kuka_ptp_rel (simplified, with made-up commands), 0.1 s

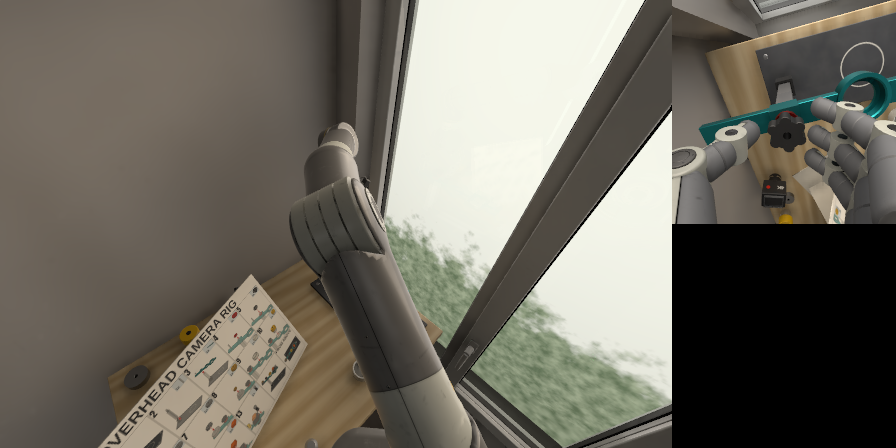R joints -44 42 -44 73 2 90 126, 671 198 264, 0 0 -100, -88 -47 0, 49, tips 0 -37 176, 30 35 178, 0 35 178, -30 35 178. Torso joints 733. Base. Camera 25 163 832, 76 5 -65, 7 -100 0

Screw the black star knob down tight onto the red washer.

PTP_REL {A1 1.62, A2 -0.87, A3 3.07, A4 0.06, A5 -1.88, A6 -0.79, A7 -10.44}
